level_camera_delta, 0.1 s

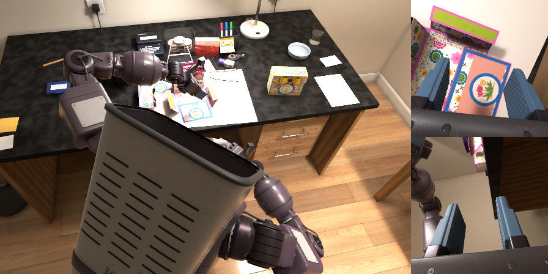R 102 1078 764, -76 0 64, 0 100 0, 40. L 9 976 989, 56 78 28, 44 0 -90, 67. Camera 1843, 3 80 60, 100 -4 0

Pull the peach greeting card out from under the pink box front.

R499505500500502500500 L496518514500501500460
